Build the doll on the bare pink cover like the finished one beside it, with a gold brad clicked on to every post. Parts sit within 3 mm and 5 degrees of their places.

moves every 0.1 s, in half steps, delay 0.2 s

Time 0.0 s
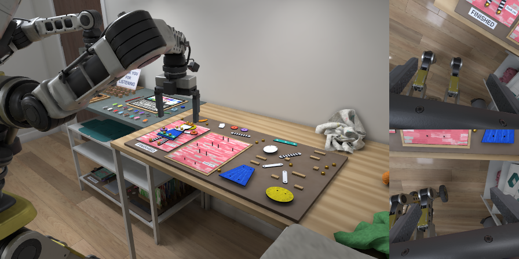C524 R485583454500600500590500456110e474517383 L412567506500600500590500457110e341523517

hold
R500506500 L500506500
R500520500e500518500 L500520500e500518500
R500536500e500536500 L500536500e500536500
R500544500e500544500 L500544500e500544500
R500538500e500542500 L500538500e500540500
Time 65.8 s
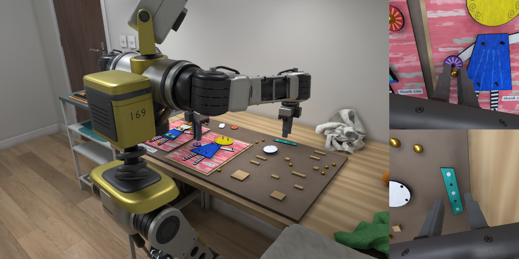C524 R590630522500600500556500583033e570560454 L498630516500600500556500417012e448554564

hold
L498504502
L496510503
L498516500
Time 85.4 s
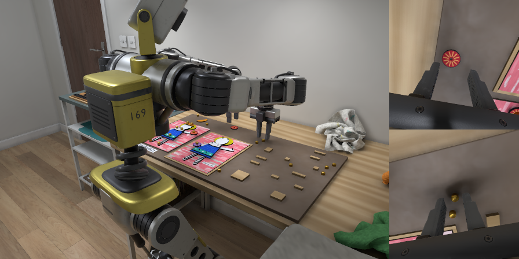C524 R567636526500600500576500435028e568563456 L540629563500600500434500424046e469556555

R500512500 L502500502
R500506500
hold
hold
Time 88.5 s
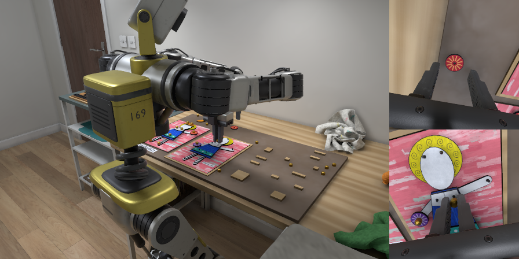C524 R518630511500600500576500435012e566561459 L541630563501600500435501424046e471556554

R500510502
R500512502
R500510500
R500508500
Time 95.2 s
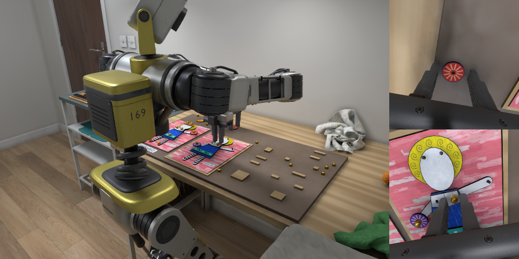C524 R518631511500600500576500435019e566561459 L541638563500600500435500424046e473562552

R500510500
R500520500
R500516500
R500506500
hold
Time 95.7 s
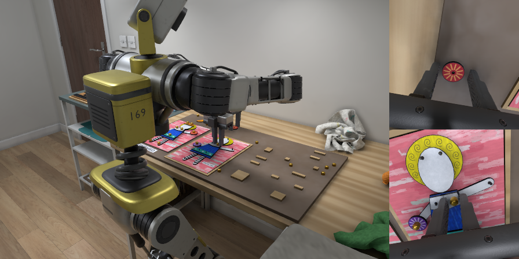C524 R518633511501600500576500435019e566563459 L541638563500600500435500424046e473561552

R500502500500500502481
hold
hold
hold
hold
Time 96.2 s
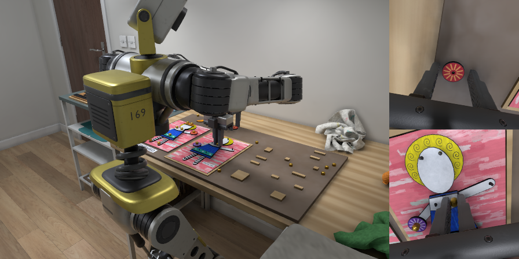C524 R518634511500600500576500435012e566563458 L541638563500600500435500424046e473561552

hold
hold
R500498502
R500496502
hold
hold
R500498500
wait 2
R500500500
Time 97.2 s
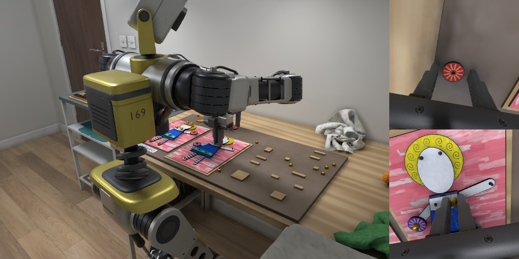C524 R518633511500600500576500435012e566563458 L541638563500600500435500424046e473561552

R500502500
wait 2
R500500500500500500510 L500502502500500500484
R500500500500500500507
hold
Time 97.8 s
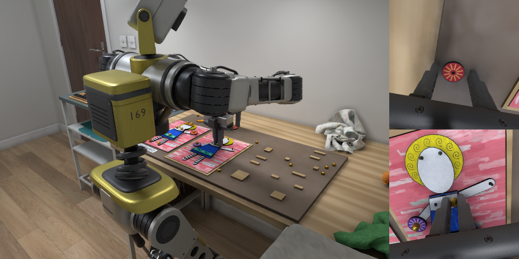C524 R518634511500600500576500435012e566563458 L541638563500600500435500424046e473561552

hold
R500500500 L500502500500500500495
R500494500
R500486500
R500480500
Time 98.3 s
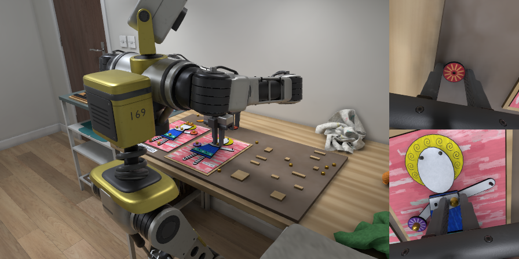C524 R518634511500600500576500435019e566563458 L541638563500600500435500424034e473561552

R502478500 L500500500
R505480495 L500490500
R509484484 L500476500
R522490457e526484466 L501462494
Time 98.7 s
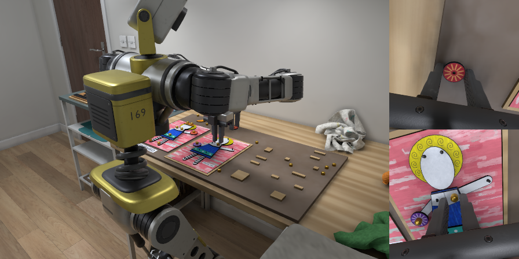C524 R518630511500600500576500435019e566561458 L541638563500600500435500424034e473561552

R538494433500500500503 L499456484
R553498420 L494460460500498500500
R563500416 L489470435e484466511
R572500420 L485482415500498500500
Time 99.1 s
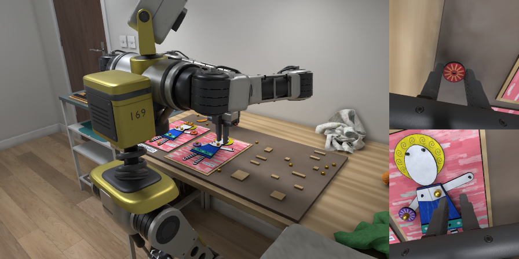C524 R523627502500600501576500435019e572558451 L541632562500600500435500424034e471558553

R578500429 L485490405
R582502439 L484498401498498500500
R588500450 L486498401498496500500
R594500459498500498503 L486498401e520492488
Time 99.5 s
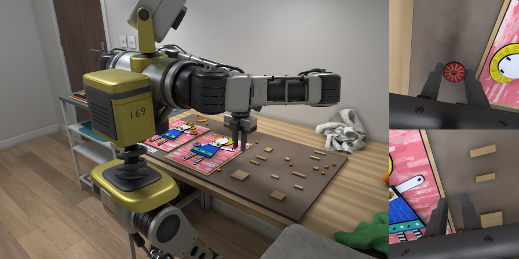C524 R538627486500600501576501435022e581556429 L538627545500600501436501423034e469552555

R600502468 L484500401e525490485
R604506477 L484506401500498500500
R603508486 L485508405
R590510492e498496482 L488510419498498500500
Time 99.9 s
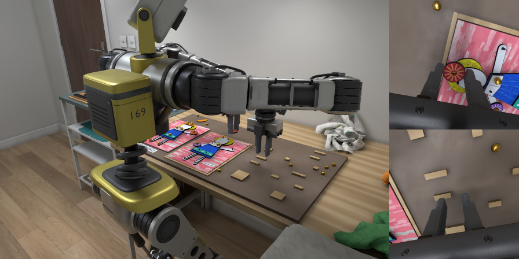C524 R561627476500600500576500435025e583554408 L534627521500600500437500422034e474551552

R573512498500500500500e499498496 L490512439
R547510501 L495512462500498500500
R523506502 L498508480
R507504503
